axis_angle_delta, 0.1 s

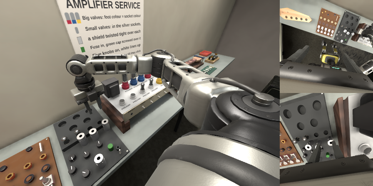R 480 -182 140, 0 0 -100, -10 -100 0, 37. L 373 155 578, 0 0 -100, 0 -100 0, 110. Base. Head -48 38. Camera 98 -64 497, 53 -59 -61, -74 -67 0

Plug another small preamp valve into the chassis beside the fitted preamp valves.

right position: 1.1 4.7 -1.8; rotation: 0.52 -0.82 0.23 0.2
left position: 0.0 0.0 0.0
base: 0.0 0.0 0.0
